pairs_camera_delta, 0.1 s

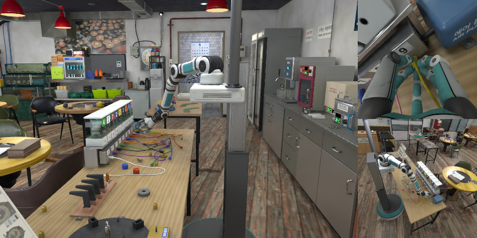R -319 96 2221, -79 58 19, 61 79 11, 13, tips 0 -25 147, 13 -5 144, 7 7 142, -7 7 142, -13 -5 144. Base. Camera 1418, -1 -98 -21

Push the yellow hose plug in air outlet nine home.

position x=-10 y=+0 z=+1 rotation rx=+0.1 ry=-0.1 rz=+0.1 grip=-13 thumb thumb_x=+0 thumb_y=+0 thumb_z=+0 index index_x=-17 index_y=+6 index_z=-11 middle middle_x=-10 middle_y=-10 middle_z=-9 ring ring_x=+9 ring_y=-10 ring_z=-9 little little_x=+17 little_y=+7 little_z=-12
